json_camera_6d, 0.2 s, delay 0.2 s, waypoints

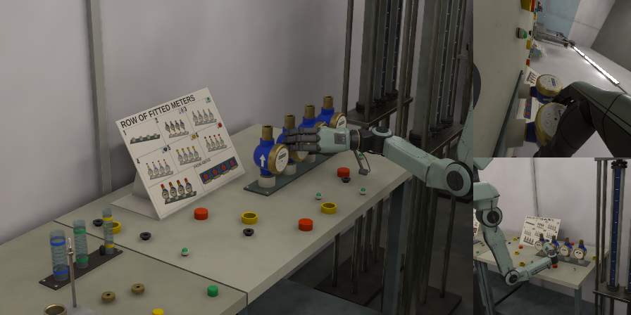R 191 -28 2381, -84 11 52, -54 -15 -83, 104, tips 19 -5 148, 27 118 150, 5 118 150, -16 118 145. Base. Camera 941, 0 -93 -37
{"arm": {"position": [0.191, -0.028, 2.381], "rotation": [0.013, 0.984, -0.180, -0.535, -0.145, -0.832], "gripper": 0.104, "thumb": [0.019, -0.005, 0.148], "index": [0.027, 0.118, 0.150], "middle": [0.005, 0.118, 0.150], "ring": [-0.016, 0.118, 0.145]}, "base": [0.000, 0.000, 0.000]}

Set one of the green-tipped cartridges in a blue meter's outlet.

{"arm": {"position": [0.221, -0.036, 2.355], "rotation": [0.021, 0.984, -0.174, -0.537, -0.136, -0.832], "gripper": 0.104, "thumb": [0.020, -0.005, 0.148], "index": [0.027, 0.117, 0.150], "middle": [0.005, 0.118, 0.150], "ring": [-0.016, 0.118, 0.145]}, "base": [0.000, 0.000, -0.001]}
